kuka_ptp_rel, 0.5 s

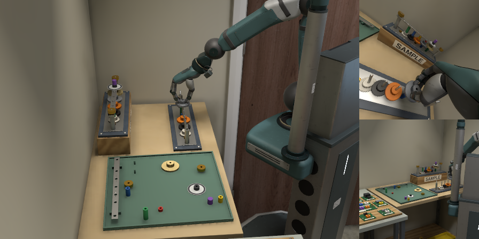R joints -36 -5 132 16 0, 396 262 901, 0 0 -100, 81 59 0, 16, tips 15 31 124, 24 61 125, 7 62 126. Torso joints 470. Base. Camera -689 1231 1641, 65 -57 -49, -66 -75 0

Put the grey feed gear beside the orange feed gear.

PTP_REL {A1 0.05, A2 0.77, A3 0.66, A4 -1.42, A5 -0.04}
GRIP(0.4)
SET_middle({middle_x -0.6, middle_y -1.5, middle_z -1.0})
